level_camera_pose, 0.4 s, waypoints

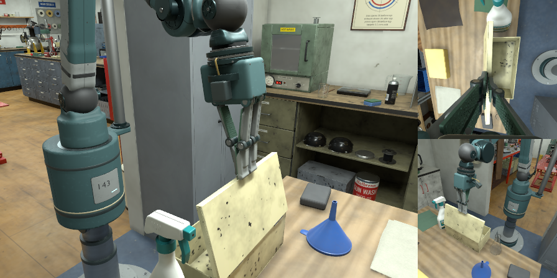R 70 274 580, 14 98 -11, -79 17 59, 3. Camera 552, 0 35 94, 100 0 0
R518568395514598489421517559003

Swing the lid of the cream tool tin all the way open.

R531566385494600505420492560000
